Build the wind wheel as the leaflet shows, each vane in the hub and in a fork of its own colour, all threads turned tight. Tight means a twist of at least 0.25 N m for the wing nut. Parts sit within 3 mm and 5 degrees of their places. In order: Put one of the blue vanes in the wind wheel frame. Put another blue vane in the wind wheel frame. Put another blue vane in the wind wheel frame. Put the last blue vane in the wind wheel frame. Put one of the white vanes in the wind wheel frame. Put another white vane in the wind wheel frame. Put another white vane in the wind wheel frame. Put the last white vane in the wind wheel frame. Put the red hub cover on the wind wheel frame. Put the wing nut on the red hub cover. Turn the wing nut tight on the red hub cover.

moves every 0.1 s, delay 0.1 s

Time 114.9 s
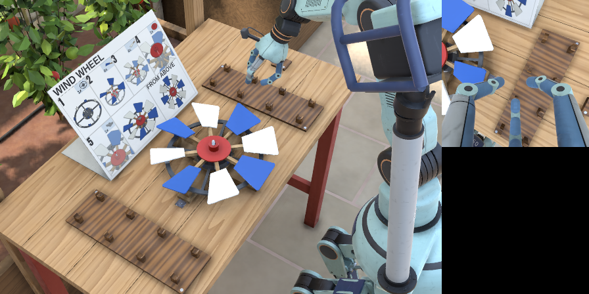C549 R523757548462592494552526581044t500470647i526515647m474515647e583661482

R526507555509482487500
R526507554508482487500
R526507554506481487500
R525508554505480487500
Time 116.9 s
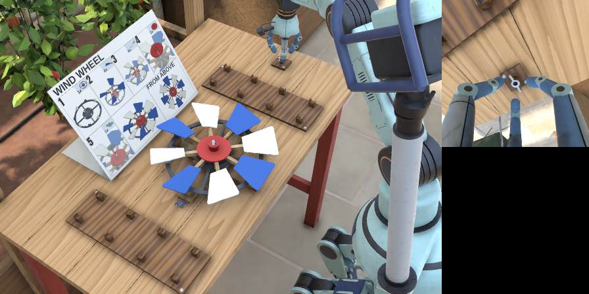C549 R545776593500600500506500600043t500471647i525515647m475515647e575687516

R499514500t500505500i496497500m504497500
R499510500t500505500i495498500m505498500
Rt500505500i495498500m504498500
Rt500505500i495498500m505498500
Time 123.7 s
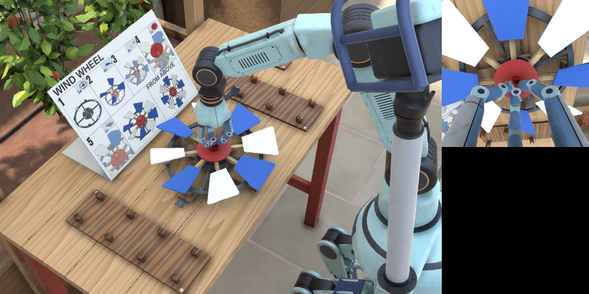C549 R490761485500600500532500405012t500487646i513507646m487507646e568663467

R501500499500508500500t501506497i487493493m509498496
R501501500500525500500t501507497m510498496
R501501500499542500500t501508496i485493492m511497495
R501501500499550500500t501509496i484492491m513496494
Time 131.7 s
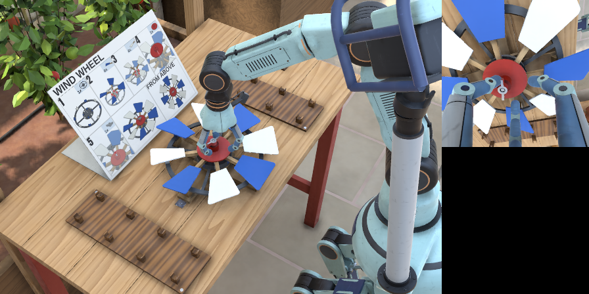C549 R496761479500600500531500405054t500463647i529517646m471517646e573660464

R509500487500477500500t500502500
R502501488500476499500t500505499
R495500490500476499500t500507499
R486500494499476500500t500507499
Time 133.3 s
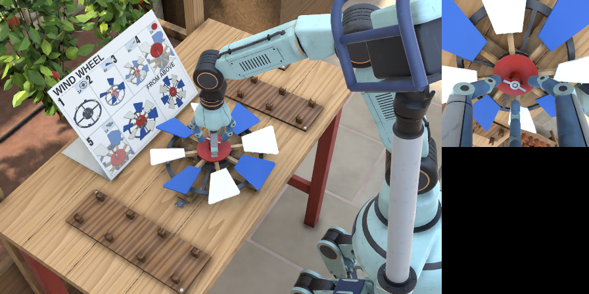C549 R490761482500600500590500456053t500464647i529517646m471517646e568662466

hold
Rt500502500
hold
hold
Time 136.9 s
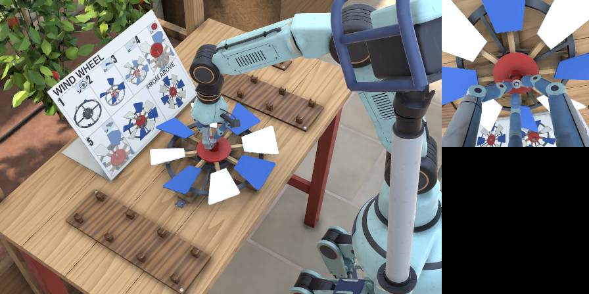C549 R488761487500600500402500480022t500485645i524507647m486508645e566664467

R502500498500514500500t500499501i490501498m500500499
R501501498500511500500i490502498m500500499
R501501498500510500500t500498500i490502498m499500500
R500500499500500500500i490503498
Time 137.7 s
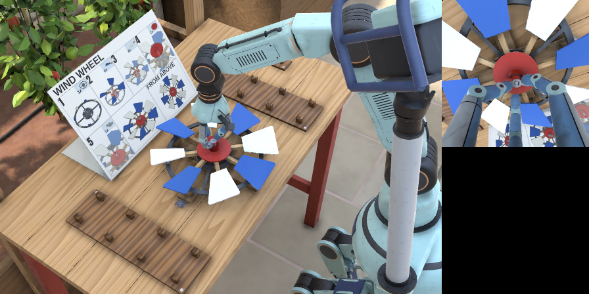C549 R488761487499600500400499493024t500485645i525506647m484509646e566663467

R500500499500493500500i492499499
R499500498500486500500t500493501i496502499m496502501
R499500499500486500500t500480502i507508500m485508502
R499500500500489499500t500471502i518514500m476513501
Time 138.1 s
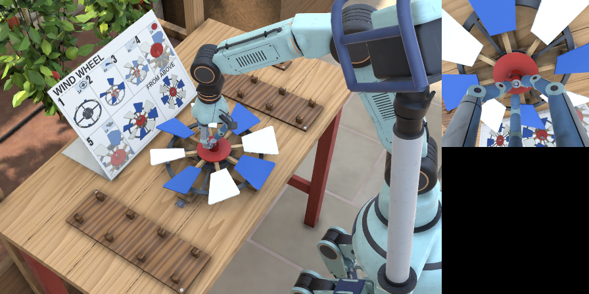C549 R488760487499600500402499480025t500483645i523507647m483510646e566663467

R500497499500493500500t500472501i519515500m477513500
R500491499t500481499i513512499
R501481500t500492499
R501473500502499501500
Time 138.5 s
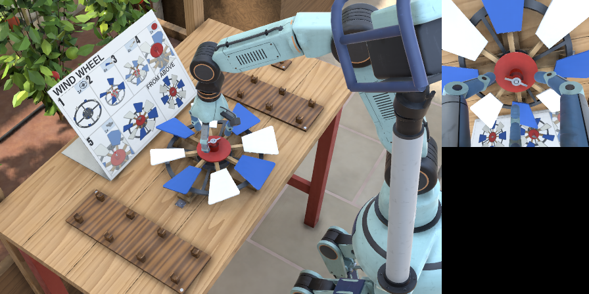C549 R488756487499600500404499471081t500451646i542524647m458524647e568663467

R502471498506496505500i501501500
R505473496511493509500
R510475494519488515500
R513477493526484519500
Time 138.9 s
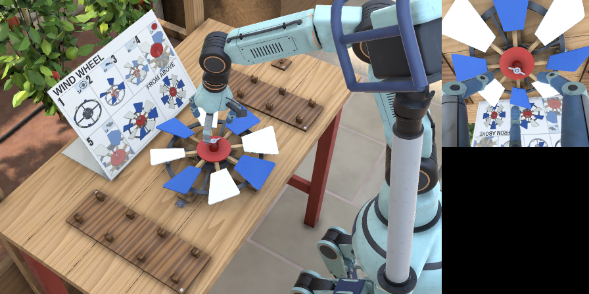C549 R490744486484597517409492460083t500451646i543525647m457524647e582656462

R514478492530483519500
R513479492531484518500
R511482492530486516500
R508485493527489513500
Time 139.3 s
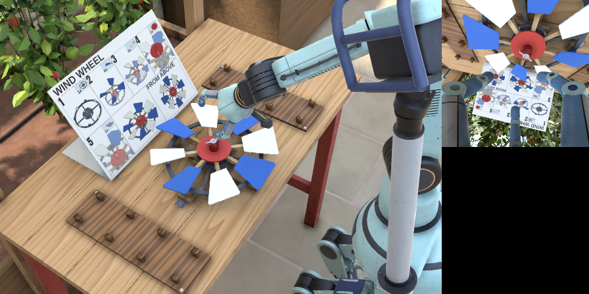C549 R495735483451573548425492435083t500451646i543525647m457524647e604652460

R505489496519493509500
R502493498511496505500
hold
R500499501501500501500
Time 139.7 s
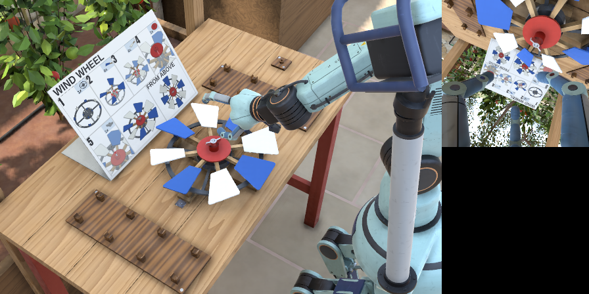C549 R496731482441558556430499428083t500451646i543525647m457524647e607652462

hold
R500500500
hold
hold
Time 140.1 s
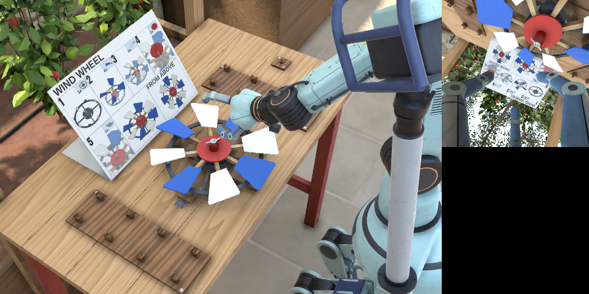C549 R496731482441557556430498428083t500451646i543525647m457524647e607652462

hold
hold
hold
hold
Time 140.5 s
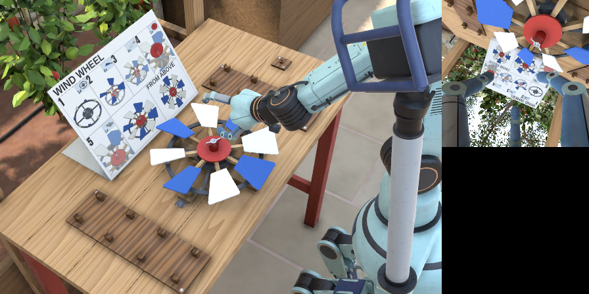C549 R496731482441558556430498428083t500451646i543525647m457524647e607652462

hold
hold
hold
hold
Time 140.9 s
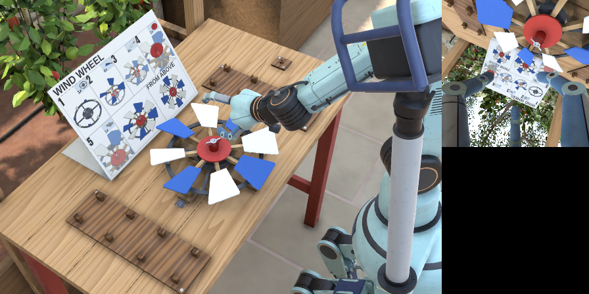C549 R496731482441558556430498428083t500451646i543525647m457524647e607652462

hold
hold
hold
hold
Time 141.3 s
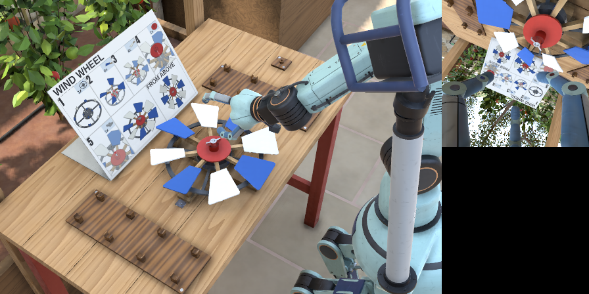C549 R496731482441558556430498428083t500451646i543525647m457524647e607652462

hold
hold
hold
hold
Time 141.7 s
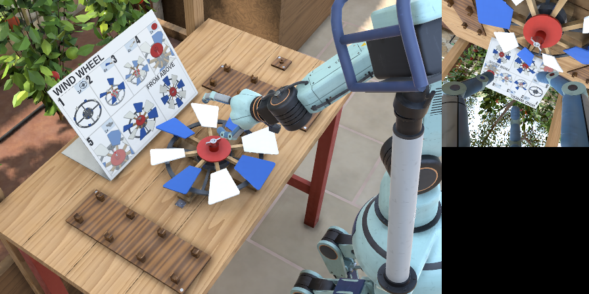C549 R496731482441558556430498428083t500451646i543525647m457524647e607652462

done
